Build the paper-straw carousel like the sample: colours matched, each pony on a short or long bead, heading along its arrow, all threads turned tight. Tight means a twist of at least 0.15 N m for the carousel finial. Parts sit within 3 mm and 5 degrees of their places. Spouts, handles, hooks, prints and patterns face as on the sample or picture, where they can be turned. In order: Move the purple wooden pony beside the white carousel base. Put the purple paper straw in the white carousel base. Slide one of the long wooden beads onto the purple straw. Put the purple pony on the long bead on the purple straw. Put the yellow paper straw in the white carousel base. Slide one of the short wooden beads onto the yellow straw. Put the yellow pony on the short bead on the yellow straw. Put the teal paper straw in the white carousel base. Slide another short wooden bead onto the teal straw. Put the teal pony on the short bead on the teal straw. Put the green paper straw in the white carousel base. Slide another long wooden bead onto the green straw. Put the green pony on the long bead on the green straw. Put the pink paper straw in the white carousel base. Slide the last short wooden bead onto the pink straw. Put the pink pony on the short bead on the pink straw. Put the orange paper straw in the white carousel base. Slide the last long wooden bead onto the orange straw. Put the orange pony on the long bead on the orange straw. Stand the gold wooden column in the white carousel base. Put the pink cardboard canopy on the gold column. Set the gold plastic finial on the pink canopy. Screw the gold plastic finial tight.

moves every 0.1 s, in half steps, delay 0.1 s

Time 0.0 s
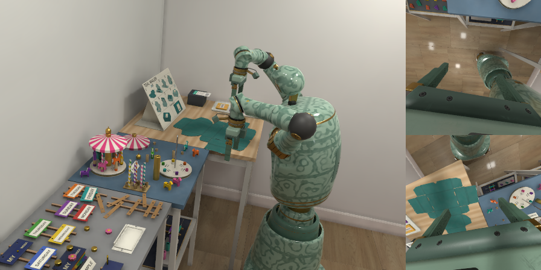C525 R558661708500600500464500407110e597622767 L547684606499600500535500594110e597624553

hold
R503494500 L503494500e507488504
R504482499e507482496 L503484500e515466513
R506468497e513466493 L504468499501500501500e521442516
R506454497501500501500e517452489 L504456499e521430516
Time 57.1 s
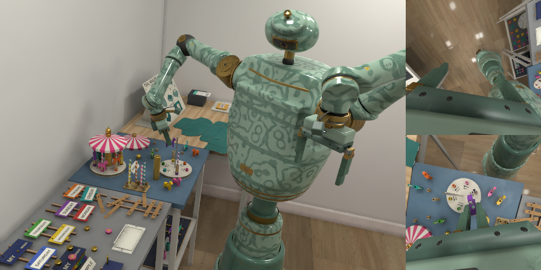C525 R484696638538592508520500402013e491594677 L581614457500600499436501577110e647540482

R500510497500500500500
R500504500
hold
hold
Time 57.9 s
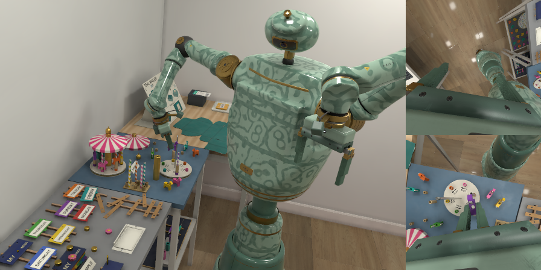C525 R488698637538592508520500402013e491594676 L581614457500600499436500577110e647540482

R528502506e510494507
R518504505e508502506
R507512502
R503522500
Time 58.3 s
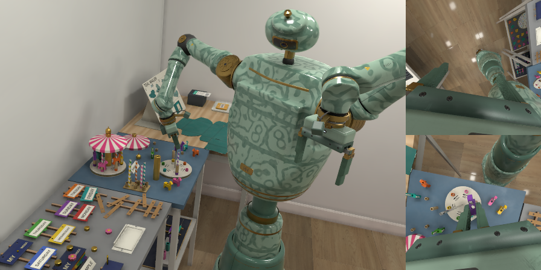C525 R494699639538592508520500402013e493593678 L581614457500600499436500577110e647540482

R500524500
R500520500
R500514500
R500510500
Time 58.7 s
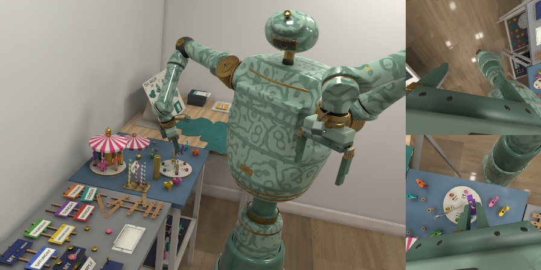C525 R495703639538592508520500402013e491596676 L581614457500600499436500577110e647540482

hold
hold
hold
R500518500
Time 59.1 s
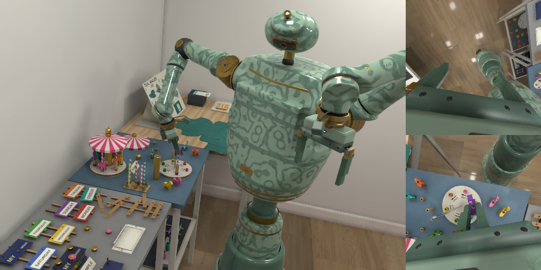C525 R494705639538592508520500402013e491597676 L581614457500600499436500577110e647540482

R500536500
R500552500
R500558500
R501550499
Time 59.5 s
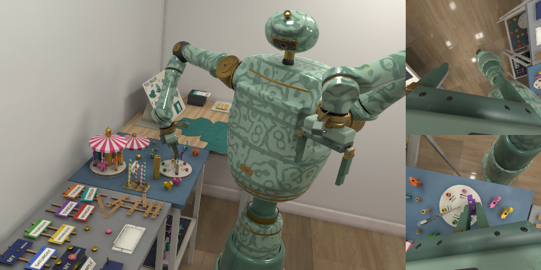C525 R494711639538592508520500402013e488602674 L581614457500600499436500577110e647540482

R500536500
R500520500
R500510500
hold
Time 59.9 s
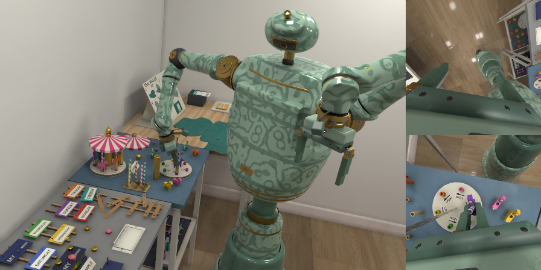C525 R495720639538592508520500402013e485608671 L581614457500600499436500577110e647540482

hold
R501500501500500500510
R501500501500500500507
hold
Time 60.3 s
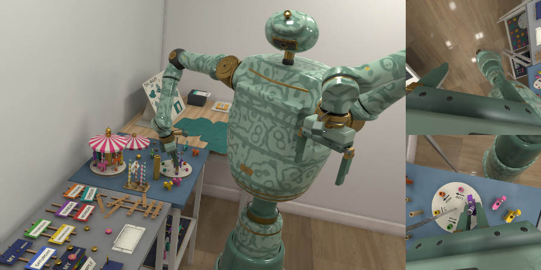C525 R495720639538592508520500402021e485608671 L581614457500600499436500577110e647540482

R500500500
R500498500
R500488500
R499474499
R500450500
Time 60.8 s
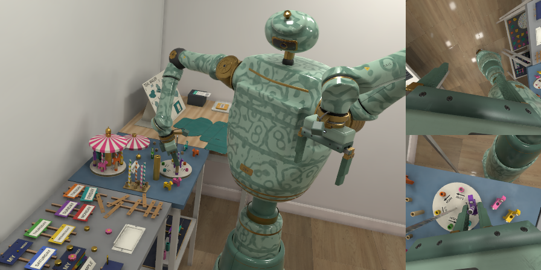C525 R495719639538592508520500402020e486607672 L581614457500600499436500577110e647540482

R500432500
R500430500
R499442499500500500496
R490464493499498501500
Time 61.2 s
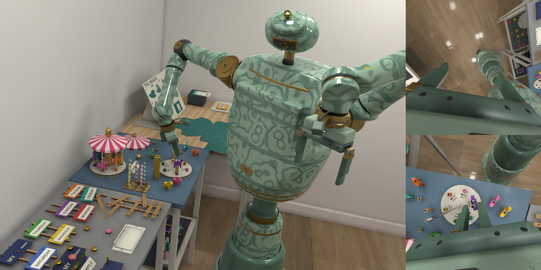C525 R494706639537592508520500402019e489599675 L581614457500600499436501577110e647540482

R475484485498494504500
R454496472498486510500
R433500459497482514500
R421502448495478515500
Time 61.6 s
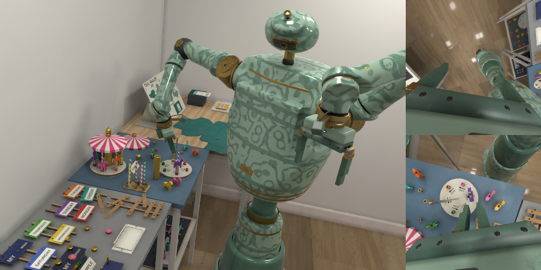C525 R487703635532594509527500404016e490597676 L581614457500600499436501577110e647540482

R415502445494476517500
R411502444494476520500
R411502444491476520500
R411502444490476518500
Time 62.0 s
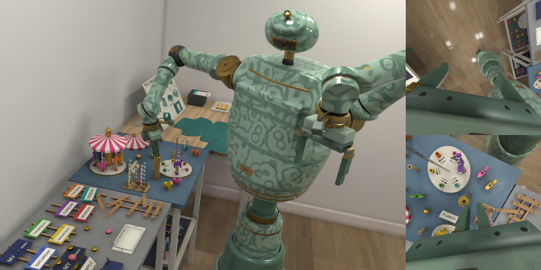C525 R469703623518598509542500409016e485605671 L581614457500600499436500577110e647540482

R412500442490476518500
R417502444491478517500
R425502450491480517500e475524465
R443504463493484513500
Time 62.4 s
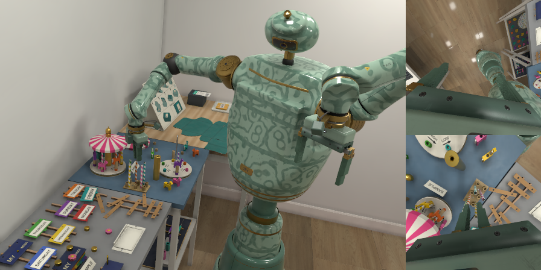C525 R451704611506600504557500418016e479612664 L581614457500600499436500577110e647540482

R462504475494490508500
R482504490
R494502497499498501500
R500502500
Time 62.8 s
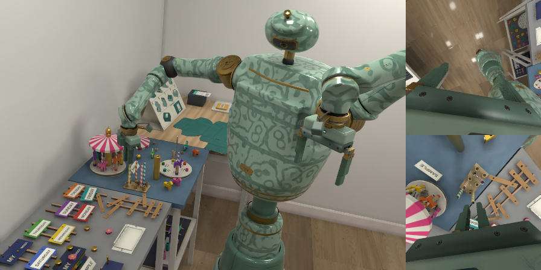C525 R444705606501600501562500422016e477615660 L581614457500600499436500577110e647540482

hold
hold
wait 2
R504514504
R508528506
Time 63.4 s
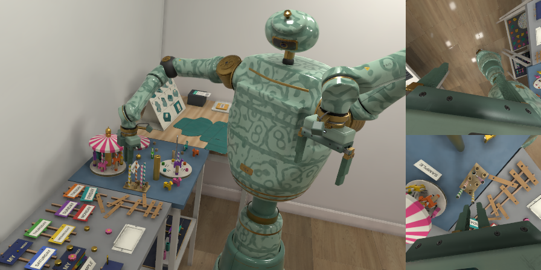C525 R444705606501600500562500422016e477615660 L581614457500600499436500577110e647540482

R507534504
R503532503
R501524501
R501514501
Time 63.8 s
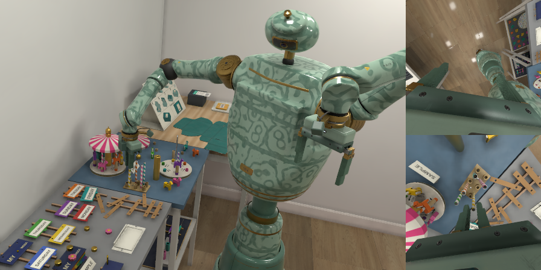C525 R445711607501600500562500422016e476617659 L581614457500600499436500577110e647540482

hold
hold
R500500500499500501492
hold
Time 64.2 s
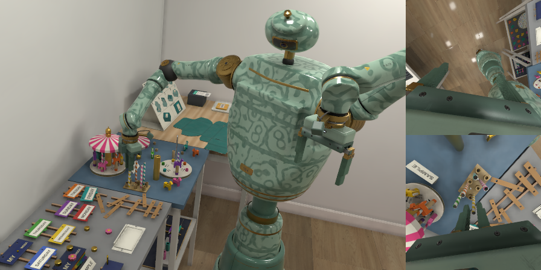C525 R445713607501600500562500422016e476618659 L581614457500600499436500577110e647540482

hold
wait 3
R500488500
R500472500
R500448500
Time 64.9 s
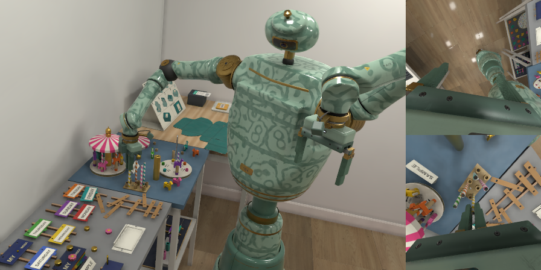C525 R445713607501600500562499422007e476618659 L581614457500600499436500577110e647540482

R500426500
R500410500
R503404503501500499500
R507410510501496499500
